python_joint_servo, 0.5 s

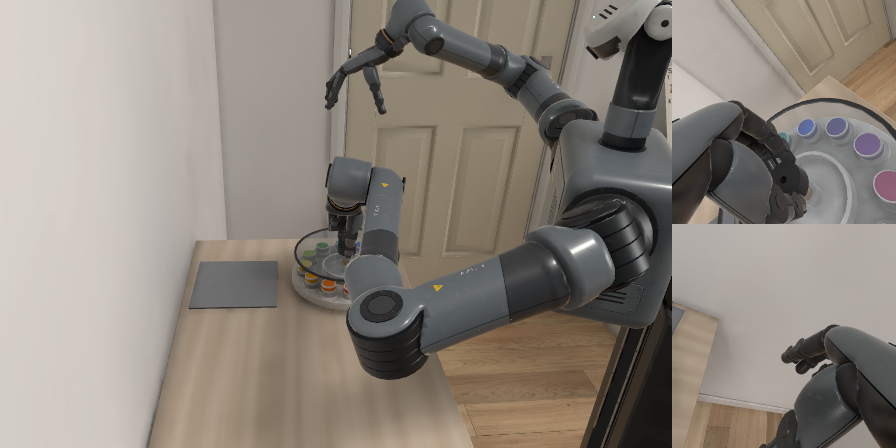R joints 60 88 -29 123 82 -85 51, 546 -265 318, 0 0 -100, 100 0 0, 96, tips 17 -13 122, 29 106 123, 6 107 125, -18 107 121. L joints 57 45 -57 120 67 -63 11, 490 -52 88, 0 -1 -100, -34 94 -1, 28, tips 17 -24 124, 25 -69 125, 6 -69 125, -14 -42 57. Torso joints 564. Base. Camera 233 921 666, 25 -85 -47, -95 -30 4
right.servo_j([1.041, 1.537, -0.508, 2.140, 1.431, -1.490, 0.886])
right.gripper.move(0.096)
right.move_thumb(0.017, -0.013, 0.122)
right.move_index(0.029, 0.106, 0.123)
right.move_middle(0.006, 0.107, 0.125)
right.move_ring(-0.018, 0.107, 0.121)
left.servo_j([1.003, 0.792, -1.002, 2.089, 1.176, -1.091, 0.193])
left.gripper.move(0.028)
left.move_thumb(0.017, -0.024, 0.124)
left.move_index(0.025, -0.069, 0.125)
left.move_middle(0.006, -0.069, 0.125)
left.move_ring(-0.014, -0.042, 0.057)
torso.move(0.564)
base.move(0.000, 0.000, 0.000)

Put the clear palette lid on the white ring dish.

left.servo_j([0.975, 0.783, -1.029, 2.077, 1.137, -1.064, 0.184])
left.gripper.move(0.014)
left.move_thumb(0.021, -0.054, 0.113)
left.move_index(0.024, -0.051, 0.120)
left.move_middle(0.006, -0.055, 0.119)
left.move_ring(-0.013, -0.043, 0.057)
